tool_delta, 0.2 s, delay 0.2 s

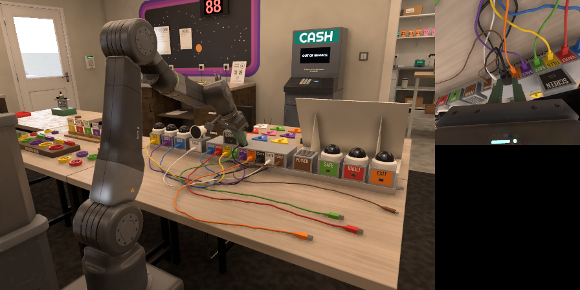R 82 313 1069, 38 86 33, -58 -6 81, 20. Base. Camera 453, -1 29 96, 100 3 0

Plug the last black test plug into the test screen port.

R516596501482502469480 B500500500
